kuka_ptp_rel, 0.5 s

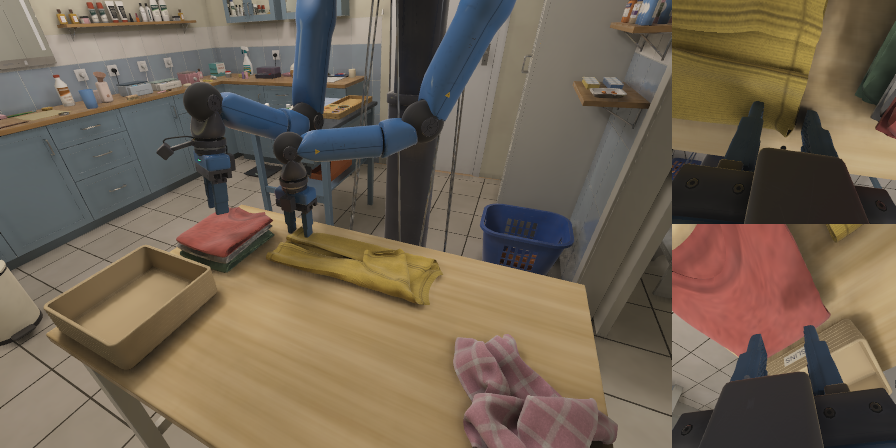R joints 9 9 107 1 -108 -163, 500 -275 937, 14 0 -99, 42 91 6, 40. L joints -53 18 73 0 -91 54, 358 -158 816, 0 0 -100, 1 -100 0, 40. Torso joints 740. Base. Camera 951 287 1284, -74 -42 -53, -46 88 -5

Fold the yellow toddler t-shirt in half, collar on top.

R: PTP_REL {A1 0.01, A2 -0.02, A3 0.05, A4 0.00, A5 -0.03, A6 0.00}
L: PTP_REL {A1 -0.15, A2 0.07, A3 -0.10, A4 -0.28, A5 -0.05, A6 0.20}
L: GRIP(37.4)
